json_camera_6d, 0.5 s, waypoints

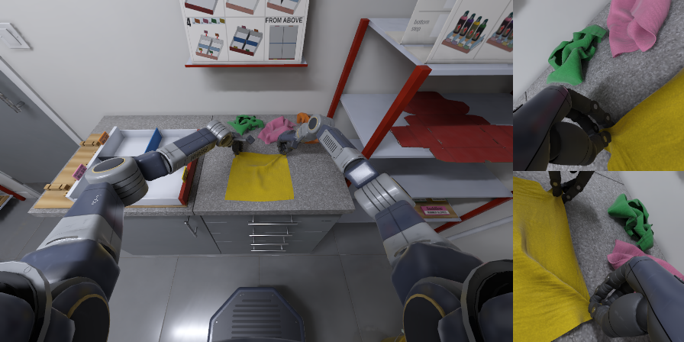R 125 -81 840, 0 61 79, -71 -56 43, 0, tips 18 49 121, 19 60 126, 3 47 121, -10 43 56, -22 42 51. L -90 -82 841, 0 61 79, -18 78 -60, 0, tips 20 -48 122, 31 -57 126, 7 -47 123, -10 -43 56, -22 -42 51. Base. Head 0 52. Camera 634, 0 -61 -79
{"right": {"position": [0.125, -0.081, 0.840], "rotation": [-0.705, 0.563, -0.432, -0.709, -0.557, 0.433], "gripper": 0.000, "thumb": [0.018, 0.049, 0.121], "index": [0.019, 0.060, 0.126], "middle": [0.003, 0.047, 0.121], "ring": [-0.010, 0.043, 0.056], "little": [-0.022, 0.042, 0.051]}, "left": {"position": [-0.090, -0.082, 0.841], "rotation": [0.984, 0.140, -0.109, -0.177, 0.779, -0.602], "gripper": 0.000, "thumb": [0.020, -0.048, 0.122], "index": [0.031, -0.057, 0.126], "middle": [0.007, -0.047, 0.123], "ring": [-0.010, -0.043, 0.056], "little": [-0.022, -0.042, 0.051]}, "base": [0.000, 0.000, 0.000], "head": [0.000, 0.908]}

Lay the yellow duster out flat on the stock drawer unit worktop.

{"right": {"position": [0.128, -0.083, 0.841], "rotation": [-0.706, 0.562, -0.431, -0.709, -0.557, 0.433], "gripper": 0.000, "thumb": [0.021, 0.074, 0.106], "index": [0.020, 0.039, 0.117], "middle": [0.005, 0.039, 0.117], "ring": [-0.011, 0.043, 0.056], "little": [-0.021, 0.042, 0.051]}, "left": {"position": [-0.094, -0.084, 0.842], "rotation": [0.984, 0.139, -0.108, -0.176, 0.779, -0.602], "gripper": 0.000, "thumb": [0.020, -0.076, 0.105], "index": [0.020, -0.038, 0.118], "middle": [0.005, -0.036, 0.115], "ring": [-0.010, -0.043, 0.056], "little": [-0.021, -0.041, 0.052]}, "base": [0.000, 0.000, 0.000], "head": [-0.001, 0.907]}
